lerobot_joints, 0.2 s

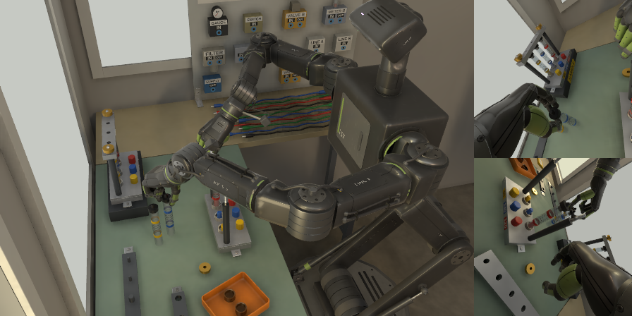R joints 84 64 -88 130 -128 59 -156, 451 -196 97, 27 -21 -94, 70 71 4, 23, tips 15 20 124, 15 73 125, 7 43 74, -10 40 66, -21 39 59. L joints 96 20 -95 72 94 -50 2, 604 -3 136, 3 -3 -100, -64 77 -4, 21, tips 15 -29 125, 24 -66 125, 6 -64 126, -10 -40 66, -21 -39 60. Torso joints 366. Base. Camera 625 874 959, -18 -76 -63, -97 24 0
{"right_j1.pos": 84.5, "right_j2.pos": 64.3, "right_j3.pos": -88.4, "right_j4.pos": 130.1, "right_j5.pos": -127.6, "right_j6.pos": 59.4, "right_j7.pos": -156.4, "right_grip.pos": 24, "right_thumb_x.pos": 15.2, "right_thumb_y.pos": 20.4, "right_thumb_z.pos": 123.9, "right_index_x.pos": 15.3, "right_index_y.pos": 73.0, "right_index_z.pos": 125.2, "right_middle_x.pos": 6.6, "right_middle_y.pos": 43.3, "right_middle_z.pos": 74.5, "right_ring_x.pos": -9.8, "right_ring_y.pos": 40.3, "right_ring_z.pos": 66.3, "right_little_x.pos": -21.0, "right_little_y.pos": 39.1, "right_little_z.pos": 59.4, "left_j1.pos": 95.7, "left_j2.pos": 20.3, "left_j3.pos": -94.9, "left_j4.pos": 72.2, "left_j5.pos": 94.4, "left_j6.pos": -49.6, "left_j7.pos": 2.1, "left_grip.pos": 22, "left_thumb_x.pos": 14.8, "left_thumb_y.pos": -29.0, "left_thumb_z.pos": 124.5, "left_index_x.pos": 23.6, "left_index_y.pos": -65.6, "left_index_z.pos": 125.4, "left_middle_x.pos": 5.9, "left_middle_y.pos": -64.3, "left_middle_z.pos": 125.8, "left_ring_x.pos": -9.6, "left_ring_y.pos": -40.2, "left_ring_z.pos": 66.0, "left_little_x.pos": -21.0, "left_little_y.pos": -38.9, "left_little_z.pos": 59.5, "t1.pos": 365.9, "forward.pos": 0.0, "left.pos": 0.0, "turn_left.pos": 0.0}

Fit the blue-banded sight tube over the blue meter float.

{"right_j1.pos": 84.5, "right_j2.pos": 64.3, "right_j3.pos": -88.4, "right_j4.pos": 130.1, "right_j5.pos": -127.6, "right_j6.pos": 59.3, "right_j7.pos": -156.4, "right_grip.pos": 23, "right_thumb_x.pos": 15.1, "right_thumb_y.pos": 20.6, "right_thumb_z.pos": 123.9, "right_index_x.pos": 15.2, "right_index_y.pos": 72.9, "right_index_z.pos": 125.2, "right_middle_x.pos": 6.6, "right_middle_y.pos": 43.4, "right_middle_z.pos": 73.8, "right_ring_x.pos": -9.8, "right_ring_y.pos": 40.4, "right_ring_z.pos": 66.2, "right_little_x.pos": -20.8, "right_little_y.pos": 39.0, "right_little_z.pos": 59.5, "left_j1.pos": 95.0, "left_j2.pos": 20.4, "left_j3.pos": -95.6, "left_j4.pos": 72.5, "left_j5.pos": 93.9, "left_j6.pos": -48.5, "left_j7.pos": 2.3, "left_grip.pos": 17, "left_thumb_x.pos": 15.4, "left_thumb_y.pos": -32.1, "left_thumb_z.pos": 123.4, "left_index_x.pos": 23.5, "left_index_y.pos": -62.9, "left_index_z.pos": 124.8, "left_middle_x.pos": 5.9, "left_middle_y.pos": -61.1, "left_middle_z.pos": 124.2, "left_ring_x.pos": -9.6, "left_ring_y.pos": -40.2, "left_ring_z.pos": 65.0, "left_little_x.pos": -20.8, "left_little_y.pos": -38.9, "left_little_z.pos": 58.5, "t1.pos": 365.8, "forward.pos": 0.0, "left.pos": 0.0, "turn_left.pos": 0.0}
